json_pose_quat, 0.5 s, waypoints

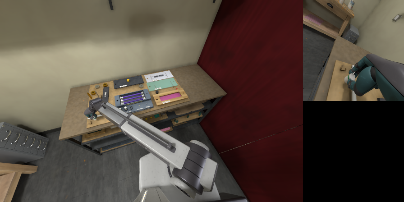R 471 611 897, -1 -1 -100, 23 97 -1, 12, tips 15 34 121, 24 62 123, 6 61 123, -8 28 66, -17 31 57. Base. Camera 27 166 1658, 60 -6 -80, -9 -100 0
{"arm": {"position": [0.471, 0.611, 0.897], "rotation": [0.003, -0.115, -0.993, 0.005], "gripper": 0.012, "thumb": [0.015, 0.034, 0.121], "index": [0.024, 0.062, 0.123], "middle": [0.006, 0.061, 0.123], "ring": [-0.008, 0.028, 0.066], "little": [-0.017, 0.031, 0.057]}, "base": [0.000, 0.000, 0.000]}

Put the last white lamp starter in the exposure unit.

{"arm": {"position": [0.476, 0.531, 0.909], "rotation": [0.004, -0.292, -0.956, 0.005], "gripper": 0.000, "thumb": [0.015, 0.050, 0.115], "index": [0.022, 0.055, 0.121], "middle": [0.005, 0.050, 0.118], "ring": [-0.009, 0.029, 0.063], "little": [-0.016, 0.031, 0.057]}}
